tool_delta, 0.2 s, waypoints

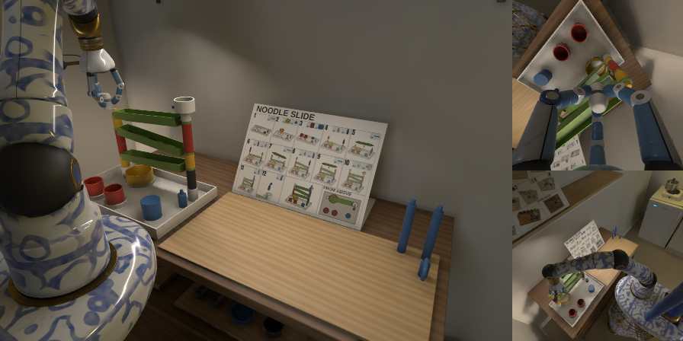R -444 254 981, 1 99 12, 20 -12 97, 21, tips 0 -19 146, 16 9 146, -16 9 145. Base. Camera 554, 0 44 90, 100 0 0

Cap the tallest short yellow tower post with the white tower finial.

R511536510499501499485t500514494i482490489m519490489 B500500500
